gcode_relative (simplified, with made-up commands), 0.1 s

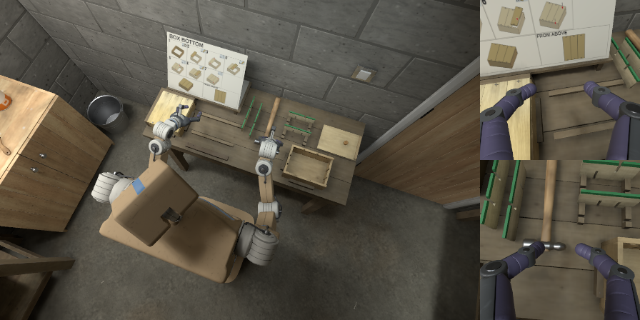R 528 -181 143, 56 4 -82, 6 -100 -1, 38, tips 0 -27 145, 0 27 146. L 519 225 201, 81 -12 -57, -14 -99 0, 59, tips 0 38 146, 0 -38 146. Base. Camera -4 -227 1385, 29 12 -95, 35 -94 -1

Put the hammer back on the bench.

T1 G91 G1 X-1.9 Y-6.2 Z8.4 A0.3 B-3.7 C0.7 S37.8
T2 G91 G1 X0.0 Y0.0 Z0.0 A0.0 B0.0 C0.0 S59.8
